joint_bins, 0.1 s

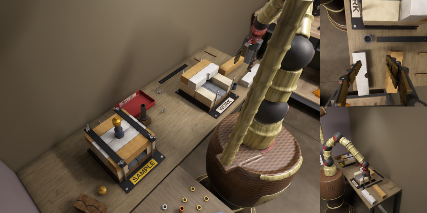R joints 35 10 34 92 6 42 26, 497 -295 153, 7 4 -100, 90 42 8, 73. Torso joints 276. Base. Camera -327 612 981, 62 -26 -74, -39 -92 0

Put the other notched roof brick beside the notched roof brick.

133 136 127 121 124 130 125 141 128 128 128 128
